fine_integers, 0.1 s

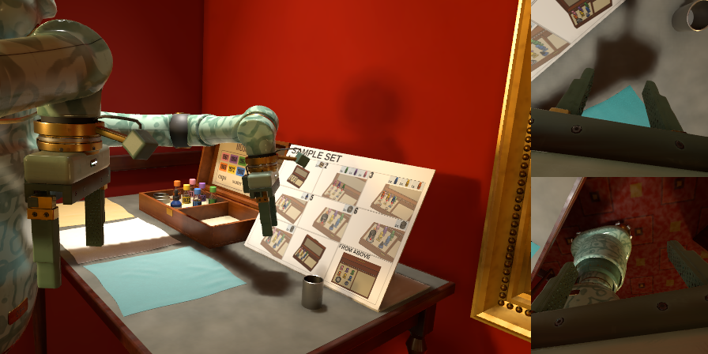R 352 -213 1009, 0 0 -100, 0 -100 0, 110. L 588 202 922, 17 -3 -99, -17 -98 0, 60. Base. Camera 557 -681 1200, 2 98 -19, 100 -1 5
35215,-21329,100878,31409,6,-19,11000,58827,20155,92214,31022,-2712,2628,6032,0,0,0

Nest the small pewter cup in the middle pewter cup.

35206,-21323,100877,31422,6,-19,11000,61772,15945,92060,30840,-3641,2794,6032,-2,2,3
